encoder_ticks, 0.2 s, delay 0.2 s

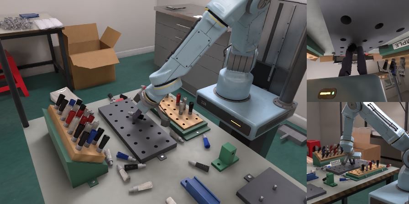R joints -34 42 -36 118 -30 18 88, 554 -31 845, 26 -46 -85, 87 49 0, 13. Torso joints 466. Base. Camera 879 525 1307, -49 -69 -53, -83 56 3
1658,2524,1637,3389,1707,2249,3053,13,466,0,0,2048

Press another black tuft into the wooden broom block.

1711,2440,1721,3371,1632,2390,2905,0,466,0,0,2048
